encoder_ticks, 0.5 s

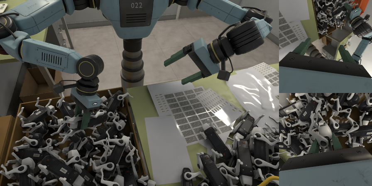R joints 84 47 -97 115 -128 92 -51, 478 -259 115, 41 -33 -85, -81 -56 -17, 37. L joints 78 43 -67 99 -60 79 -143, 422 87 258, -22 -67 -70, -22 -67 71, 94. Torso joints 220. Camera 798 -122 634, -62 14 -77, 18 98 3
3007,2582,944,3356,590,3091,1465,37,2935,2538,1288,3171,1362,2943,416,94,220

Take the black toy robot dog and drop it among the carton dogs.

2933,2565,907,3312,510,3028,1494,0,2935,2538,1289,3171,1362,2943,416,94,220
